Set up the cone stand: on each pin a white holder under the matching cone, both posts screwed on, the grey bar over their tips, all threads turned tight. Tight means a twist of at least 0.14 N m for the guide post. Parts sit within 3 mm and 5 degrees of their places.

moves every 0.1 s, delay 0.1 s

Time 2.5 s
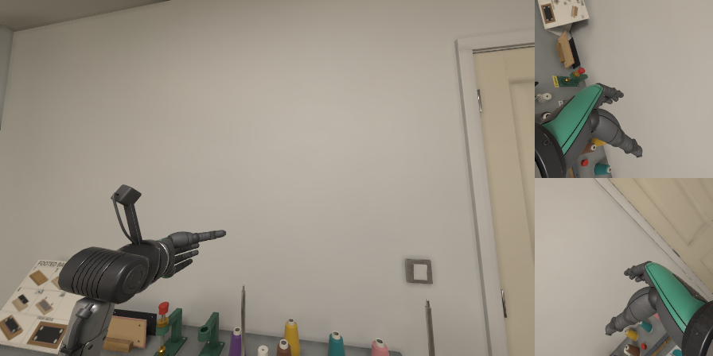C494 R599503317437504578578498563096t515488623i521606624m504606625r487607622l472604602e617586248 L461522364562498579575470441096t515512623i521394624m504394625r487393622l472396602e439598290 E504491

R500481501e498480499 L500481500e508480494
R500481501e498480499 L500480500e509480495
R500480500e498480500 L499481500e509480495
R500481500e498480501 L500482501e510481495
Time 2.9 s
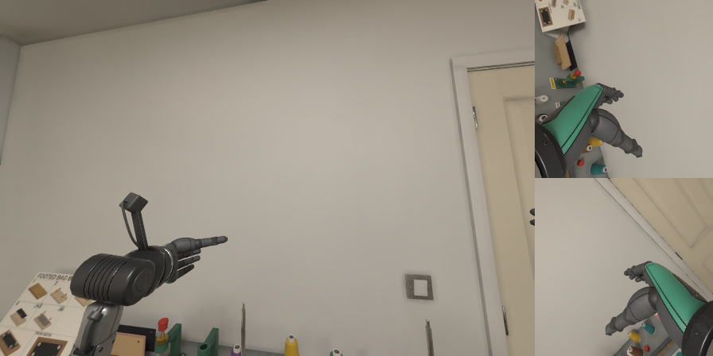C493 R599504321437504578578498563096t515488623i521606624m504606625r487607622l472604602e616587251 L461523367562497579575470441096t515512623i521394624m504394625r487393622l472396602e443599291 E504491

R500481501499500500500e498481501 L500482501e511480496
R500482501e497481501 L500482501499500500500e512480495
R500485501e494485500 L500484500e512482492
R500489501e494490501 L500489500e513487492
